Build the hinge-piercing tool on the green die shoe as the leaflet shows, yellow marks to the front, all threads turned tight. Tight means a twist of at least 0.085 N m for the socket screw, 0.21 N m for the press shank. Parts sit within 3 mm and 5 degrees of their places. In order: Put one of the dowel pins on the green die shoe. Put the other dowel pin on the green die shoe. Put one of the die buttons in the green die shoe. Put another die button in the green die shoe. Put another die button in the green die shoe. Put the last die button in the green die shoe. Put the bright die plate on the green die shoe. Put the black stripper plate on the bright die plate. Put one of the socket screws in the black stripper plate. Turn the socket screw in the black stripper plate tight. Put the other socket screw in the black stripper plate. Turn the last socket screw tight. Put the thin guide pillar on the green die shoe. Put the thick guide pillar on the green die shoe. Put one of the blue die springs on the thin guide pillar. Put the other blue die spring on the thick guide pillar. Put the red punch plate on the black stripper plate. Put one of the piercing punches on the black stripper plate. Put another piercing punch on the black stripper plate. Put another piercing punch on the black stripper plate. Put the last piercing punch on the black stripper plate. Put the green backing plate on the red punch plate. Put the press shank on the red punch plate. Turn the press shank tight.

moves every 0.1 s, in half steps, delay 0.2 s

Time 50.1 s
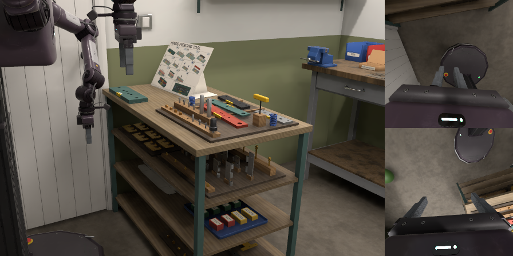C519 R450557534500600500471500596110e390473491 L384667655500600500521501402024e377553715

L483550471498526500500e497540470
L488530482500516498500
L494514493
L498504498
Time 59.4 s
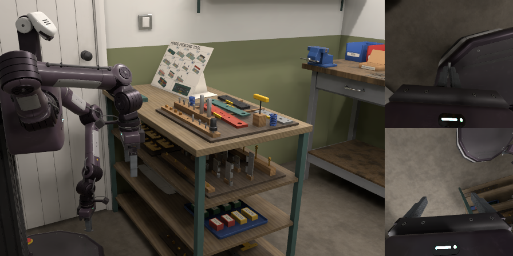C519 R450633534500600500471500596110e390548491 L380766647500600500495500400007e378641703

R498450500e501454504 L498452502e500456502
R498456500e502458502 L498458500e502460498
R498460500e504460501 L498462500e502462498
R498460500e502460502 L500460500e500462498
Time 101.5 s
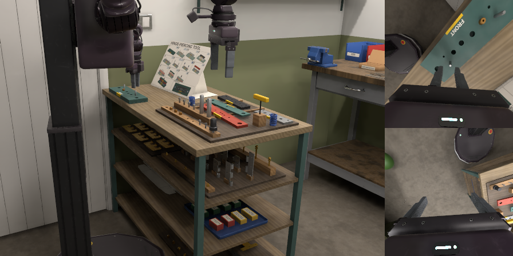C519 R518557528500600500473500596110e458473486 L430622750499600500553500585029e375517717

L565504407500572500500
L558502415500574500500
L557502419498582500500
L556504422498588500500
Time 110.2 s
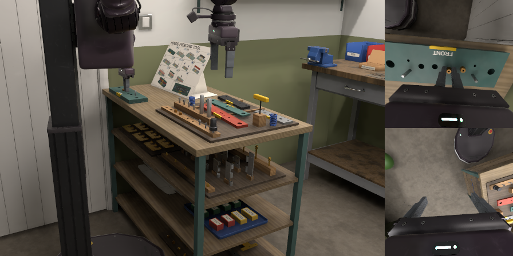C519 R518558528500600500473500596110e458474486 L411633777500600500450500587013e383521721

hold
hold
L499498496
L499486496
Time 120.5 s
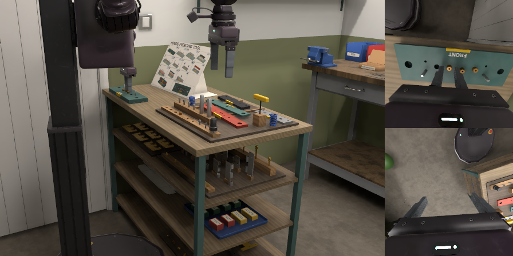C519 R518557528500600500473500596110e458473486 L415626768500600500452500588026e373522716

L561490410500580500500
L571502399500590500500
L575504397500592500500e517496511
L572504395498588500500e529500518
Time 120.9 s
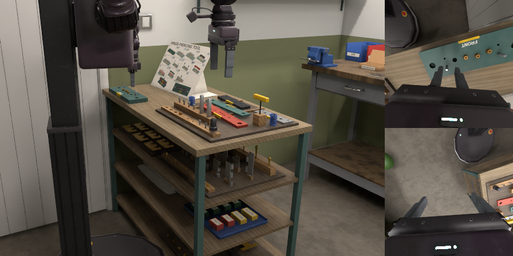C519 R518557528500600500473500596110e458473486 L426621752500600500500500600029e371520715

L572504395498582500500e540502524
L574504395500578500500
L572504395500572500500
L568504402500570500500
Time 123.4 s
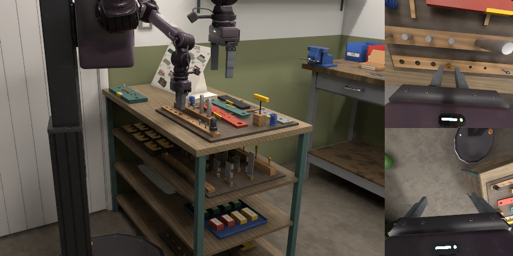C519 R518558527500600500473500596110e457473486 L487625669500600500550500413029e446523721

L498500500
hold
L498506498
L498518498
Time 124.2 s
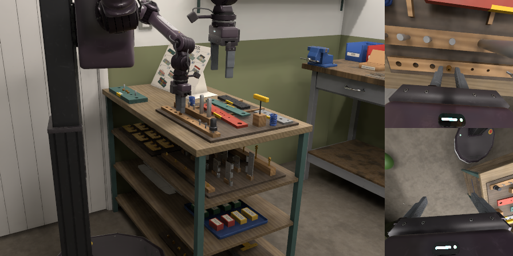C519 R518558527500600500473500596110e457473486 L487630669500600500550500413029e447525720

hold
hold
hold
hold
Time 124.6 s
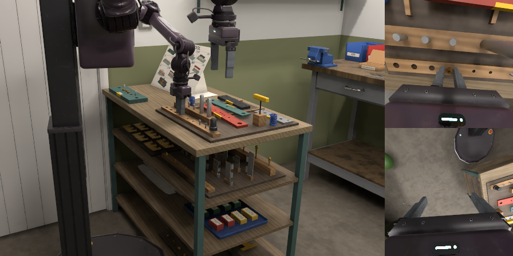C519 R518558527500600500473500596110e457473486 L487631669500600500550500413013e447525720

L498492500
L498480500
L496466501
L495458503
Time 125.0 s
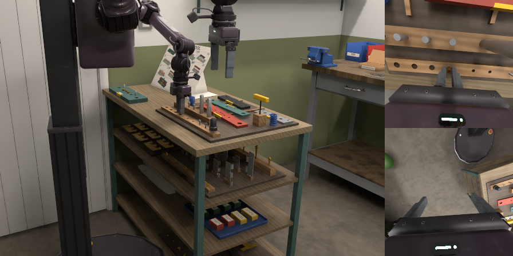C519 R518558527500600500473500596110e457473485 L487629669500600500550500413013e447524720

L486456518500484500500
L468464540500458500500
L451476565500436500500
L437488584500420500500
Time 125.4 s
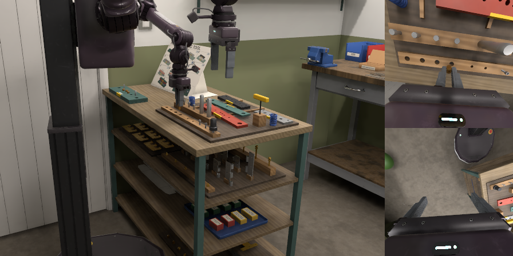C519 R519558527500600500473500596110e457473485 L484620673500600500562500422013e439521724

L431494594500410500500
L429496594500410500500
L429496594500410500500
L431494592500408500500
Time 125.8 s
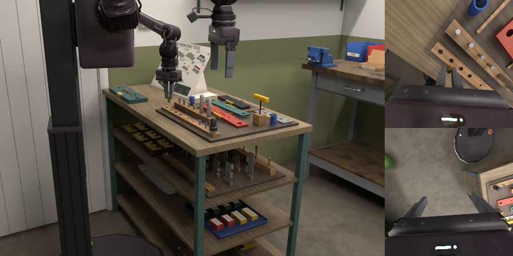C519 R518557528500600500473500596110e457473485 L469618693500600500597500476013e411520728

L431494592500408502500
L431494592500410502500e407502470
L429496594500410500500e414508466
L431494592500410500500e429508467
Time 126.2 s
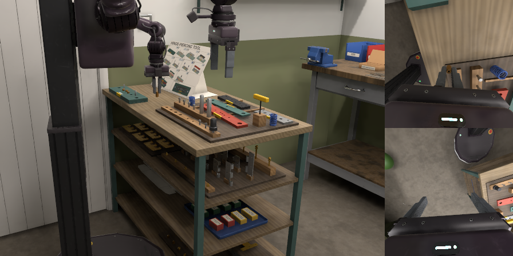C519 R518558528500600500473500596110e458473486 L454617714500600500589500545013e387520723

L431494592502410502500e442504470
L431494594502408502500
L431494592500408500500e469488482
L431494592500410500500e481490488
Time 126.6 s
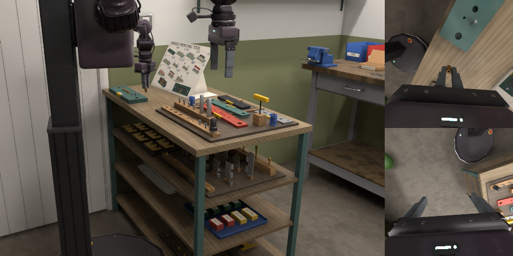C519 R518557528500600500473500596110e458473486 L439616735500600500539500592013e373521716

L432496589502412500500e486498491
L437500584502414500500e495508497
L448512567500428502500
L465530545500454500500
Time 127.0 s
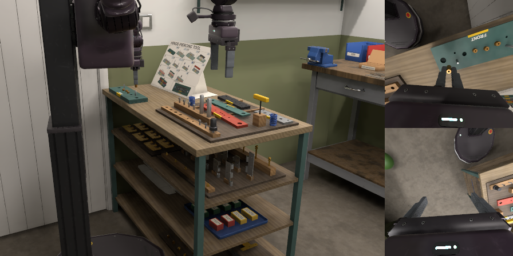C519 R518557528500600500473500596110e458473486 L424616755500600500472500596013e369520714

L481538525502476500500
L490534510
L497524503
L498510498
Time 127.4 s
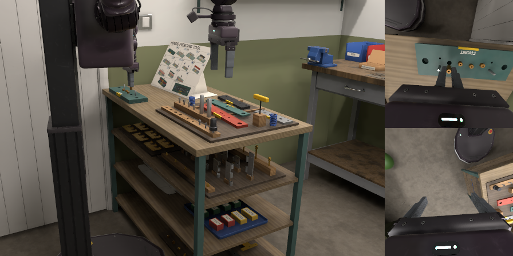C519 R518558528500600500473500596110e458473486 L419624762500600500450500586013e372521715

hold
hold
hold
hold
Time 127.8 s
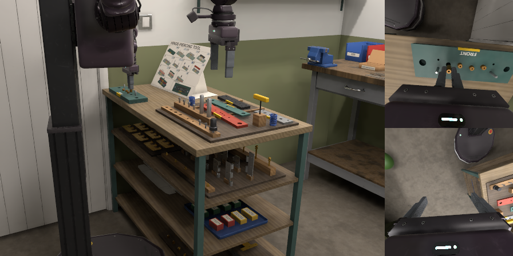C519 R518557528500600500473500596110e458473486 L419625762500600500450500587013e372521716

hold
L499496496
hold
L499498496
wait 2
L499506496
L499514496
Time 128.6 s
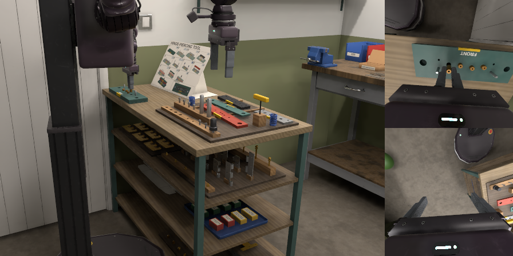C519 R518557528500600500473500596110e458473486 L419625762500600500450500587013e372521716

L498514498
L498512498
L500514498
L500514498
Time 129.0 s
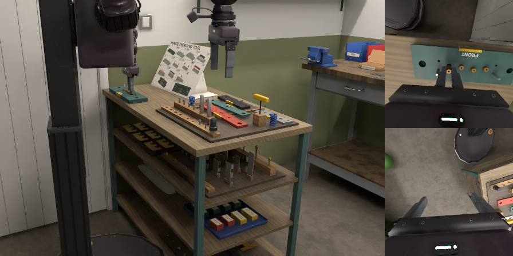C519 R518557528500600500473500596110e458473486 L419628761500600500450500587013e374521716

L500516498
L500516498
L498510498
hold
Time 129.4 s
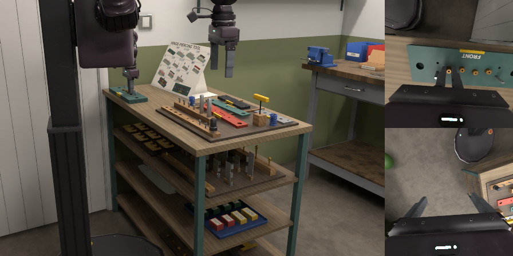C519 R518557528500600500473500596110e458473486 L419632761500600500450500587013e376521718

hold
hold
L498502498500500500513
hold
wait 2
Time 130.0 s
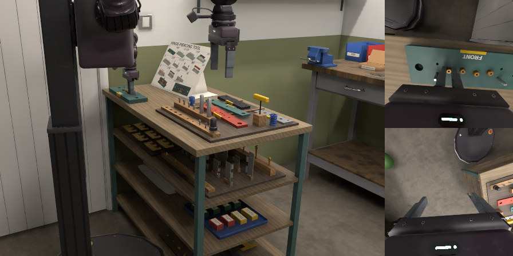C519 R518558528500600500473500596110e458473486 L419633761500600500450500587013e376521718

L500498498
hold
L500486498e496504499
L500468498e486506493
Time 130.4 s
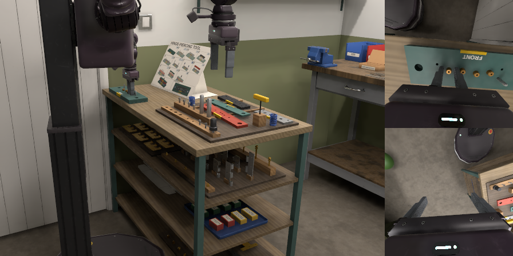C519 R518557528500600500473500596110e458473486 L419633761500600500450500587026e376521718

L500446498
L497428497
L497430497
L497448497
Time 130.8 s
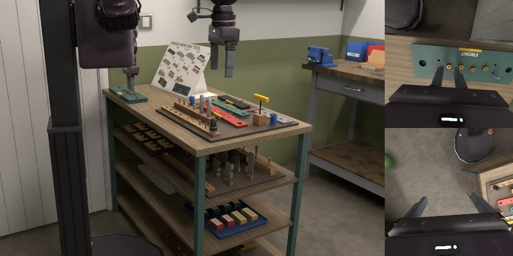C519 R518557528500600500473500596110e458473486 L419622761501600500450500587026e371521715

L500470498
hold
hold
hold
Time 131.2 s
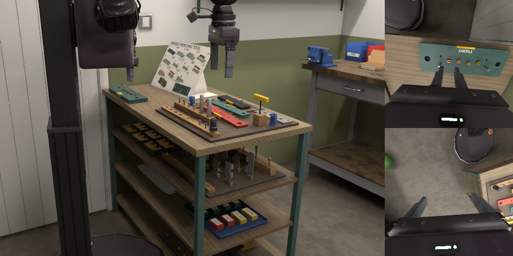C519 R518558528500600500473500596110e458473486 L419615761500600500450500587026e369520713

hold
B500500497
B500500488
B501500475
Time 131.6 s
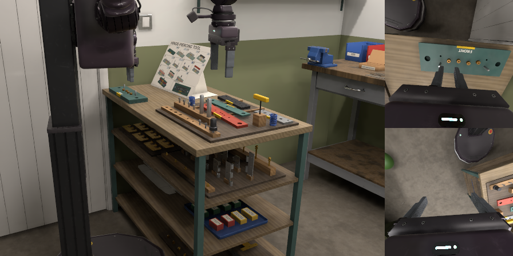C519 R518557527500600500473500596110e457473486 L419615761500600500450500587026e370520714

B501500462
B501499451
B501499441
B502499434
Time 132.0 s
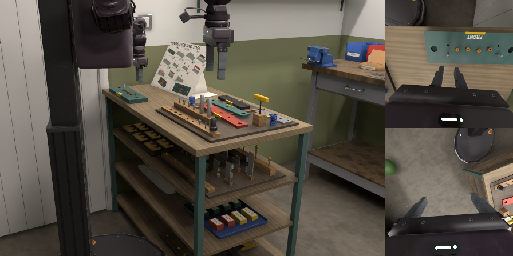C519 R511557516500600500484500599110e446473481 L438615760500600500460500592026e383520717

B502500429
L498498498 B502500427
B501499426
B501499428
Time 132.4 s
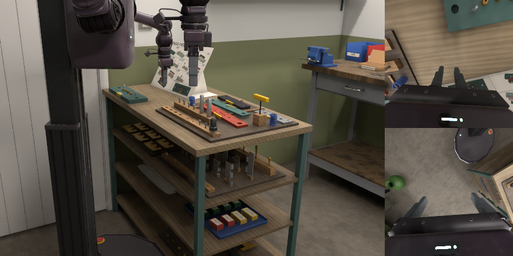C519 R493558497500600500505500600110e422473477 L474615750500600500481500598026e411520721

B502499432
B502499440
B501500449
B501500459
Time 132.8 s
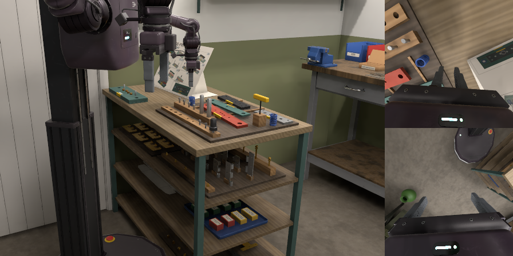C519 R471558482500600500526500597110e398473477 L505615733500600500501500600026e438520718

B501500471
B500500484
hold
L498498500500500500500
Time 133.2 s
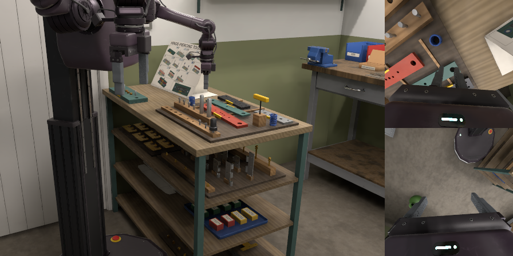C519 R461558477500600500535500594110e387473479 L518615724500600500511500599026e450520715

hold
hold
hold
hold
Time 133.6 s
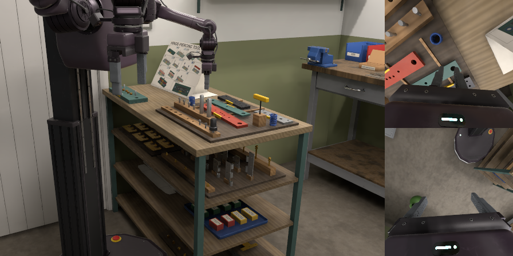C519 R461557477500600500535500594110e387473479 L518615724500600500511500599026e450520715

hold
L512500489500506500540
L531502474500512500540e537486500
L554506457500520500540
L573508442502528498540
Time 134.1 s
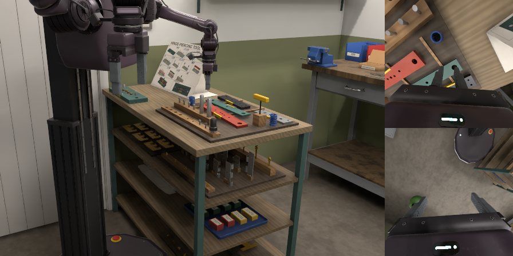C519 R461557477500600500535500594110e387473479 L522615722500600500515500599026e454519715

L585510433502532498540
L589510430500534498540
L591508430500534500540
L589508430502534500540
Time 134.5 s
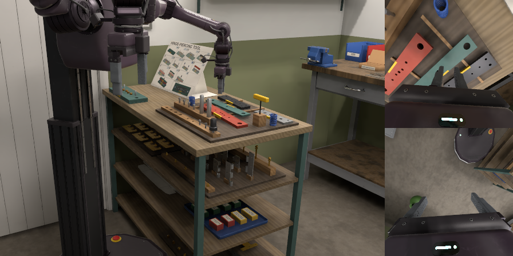C519 R461558477500600500535500594110e387473479 L540618708501600500538500592026e472519712

L591510430502534498537
L589510430502534498500
L589510430502536498500e594506435
L591508430500534498500
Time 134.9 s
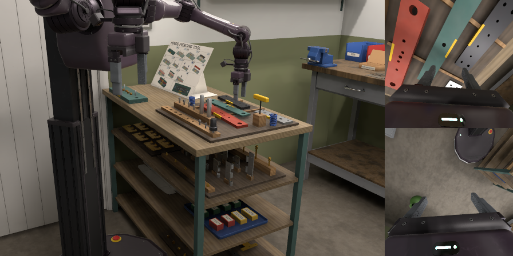C519 R461558477500600500535500594110e387473479 L561621693501600500561499579066e493522702

L593506431500534498500
L583510434502532498500
L572508440502528498500
L561506451502524498500
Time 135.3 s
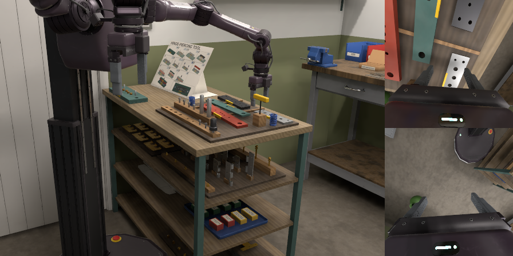C519 R461558477500600500535500594110e387474479 L581623678502600500579498561076e511524683

L541502466500516498500
L524500480500510498500
L509500494
L502498498
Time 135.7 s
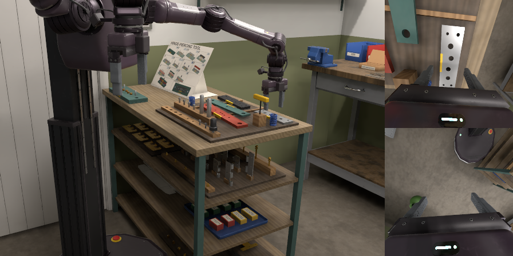C519 R461558477500600500535500594110e386474479 L592625670502600500587498549076e520528667

L496498501
hold
L496500501
L492510502
